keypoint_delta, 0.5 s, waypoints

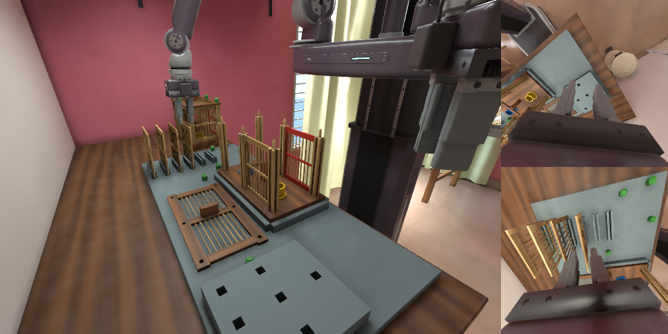R -219 175 749, -4 100 -3, 86 5 50, 24. L 197 92 225, 0 100 0, -25 0 -97, 34. Base. Camera 1137, -1 43 90, 100 3 0

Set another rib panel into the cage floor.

R498526498502500501502499501 L500500500 B501499500
